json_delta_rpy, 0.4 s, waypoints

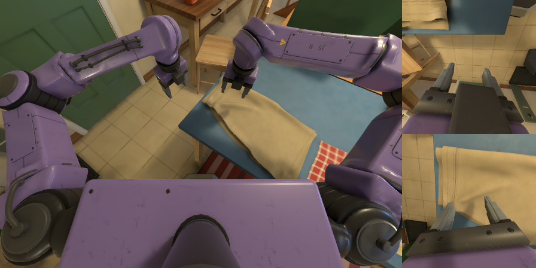R 463 -120 886, 18 -4 -98, -32 -95 -2, 70. L 475 104 887, 17 1 -99, -68 73 -11, 68. Base. Head 0 66. Camera 96 12 1289, 42 -1 -91, 0 -100 1

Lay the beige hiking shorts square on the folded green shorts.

{"right": {"position": {"x": 31.3, "y": -12.8, "z": -0.1}, "rotation": {"roll": 0.8, "pitch": 2.0, "yaw": -4.0}, "grip": 0.71}, "left": {"position": {"x": -1.6, "y": -34.8, "z": 0.6}, "rotation": {"roll": -3.6, "pitch": 3.2, "yaw": 23.5}}}
